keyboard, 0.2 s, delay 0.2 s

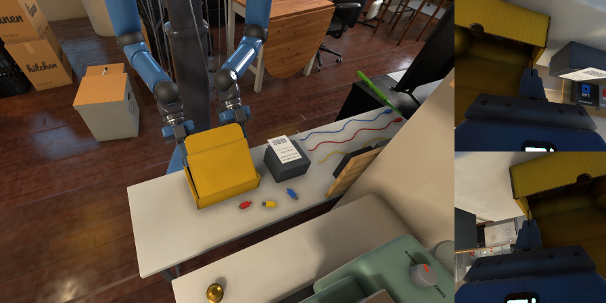R -111 569 419, 29 66 -69, 93 -4 36, 2. L 65 570 494, 29 66 -69, 91 4 42, 2. Base. Camera 683, 1 77 63, 100 -2 0

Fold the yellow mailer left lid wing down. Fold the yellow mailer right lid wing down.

R> f1 z2 L> z2
